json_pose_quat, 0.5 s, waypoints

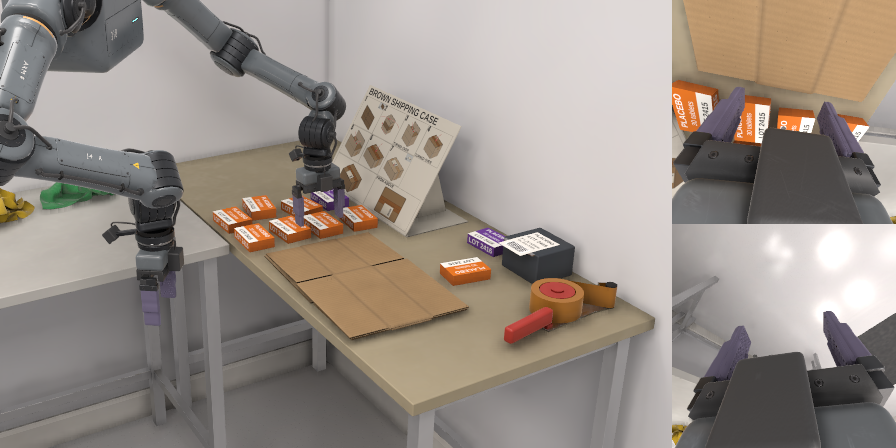R 220 -324 131, 0 0 -100, 0 -100 0, 94. L 447 232 80, 3 -1 -100, -83 -55 -2, 94. Base. Camera 697 -1785 972, -9 91 -41, 99 11 1
{"right": {"position": [0.220, -0.324, 0.131], "rotation": [0.000, 1.000, 0.000, 0.000], "gripper": 0.094}, "left": {"position": [0.447, 0.232, 0.080], "rotation": [0.004, -0.881, 0.473, -0.015], "gripper": 0.094}, "base": [0.000, 0.000, 0.000]}

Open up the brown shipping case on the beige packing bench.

{"right": {"rotation": [0.001, 1.000, 0.000, 0.000]}, "left": {"position": [0.441, 0.240, 0.081], "rotation": [0.002, -0.879, 0.477, -0.001]}}
